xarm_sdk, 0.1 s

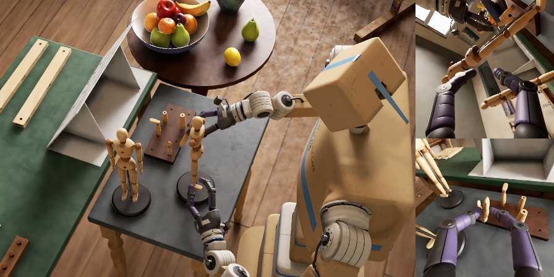R 456 -207 881, 88 20 -43, 14 -98 -17, 8, tips 0 -12 145, 0 13 146. L 405 24 922, 41 -90 13, 62 17 -77, 29, tips 0 23 146, 0 -22 147. Base. Camera 292 918 2464, 6 -57 -82, -99 -14 3
right.set_servo_cartesian([456.2, -207.2, 881.1, -158.5, -62.5, -11.1])
right.set_gripper_position(55)
right.move_thumb(0.0, -12.2, 145.4)
right.move_index(0.0, 12.6, 145.8)
left.set_servo_cartesian([404.7, 24.1, 922.5, -80.5, 38.7, -149.9])
left.set_gripper_position(196)
left.move_thumb(0.0, 23.3, 146.3)
left.move_index(0.0, -22.3, 146.7)
base.move(0.0, 0.0, 0.0)

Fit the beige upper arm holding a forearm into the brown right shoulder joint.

right.set_servo_cartesian([409.6, -184.9, 890.9, -139.9, -71.4, -24.1])
right.set_gripper_position(0)
right.move_thumb(0.0, 10.8, 133.4)
right.move_index(0.0, -19.9, 126.3)
left.set_servo_cartesian([402.2, 31.4, 939.7, -82.4, 19.2, -150.8])
left.set_gripper_position(198)
left.move_thumb(0.0, 22.8, 146.5)
left.move_index(0.0, -23.0, 146.8)
base.move(0.1, 0.0, 0.0)
